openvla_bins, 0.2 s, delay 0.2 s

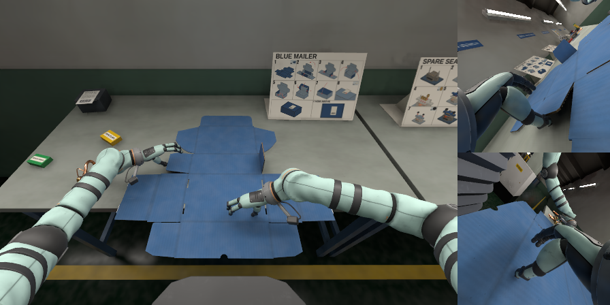R 43 191 590, -22 64 73, -97 -15 -16, 61, tips 13 2 105, 18 76 105, 3 76 105. L -214 20 725, 53 29 80, -68 71 19, 61, tips 13 -2 104, 17 -76 105, 4 -76 105. Base. Head 0 45. Camera 1443, 0 -66 -75

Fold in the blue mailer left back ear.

120 104 150 128 143 115 193 128 128 128 128 128 128 128 128 128 128 128 128 128 128 128 192 128 128 128 128 128 128 127 128 128 128 128 128 128 128
